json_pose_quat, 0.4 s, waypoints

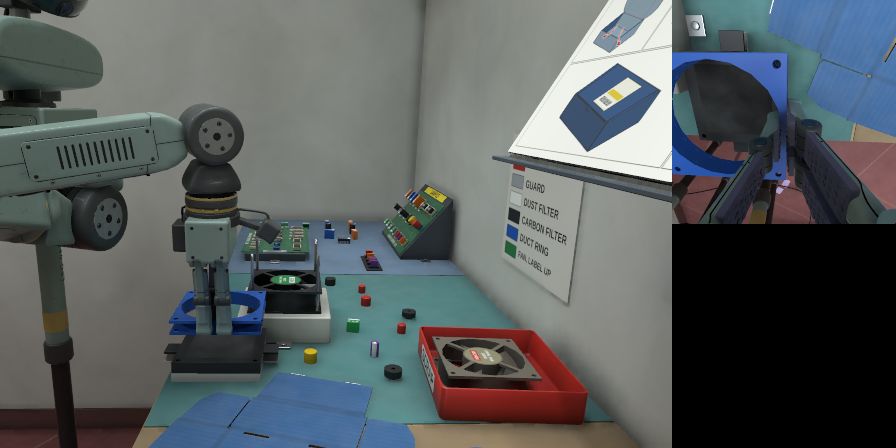R 481 -220 92, 0 6 -100, 1 -100 -6, 3. Base. Camera 592 -880 366, 7 98 -21, 100 -6 3
{"arm": {"position": [0.481, -0.220, 0.092], "rotation": [0.032, -0.999, -0.004, 0.000], "gripper": 0.003}, "base": [0.000, 0.000, 0.000]}

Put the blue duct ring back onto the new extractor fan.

{"arm": {"position": [0.492, -0.202, 0.179], "rotation": [0.033, -0.999, -0.004, 0.001], "gripper": 0.000}}
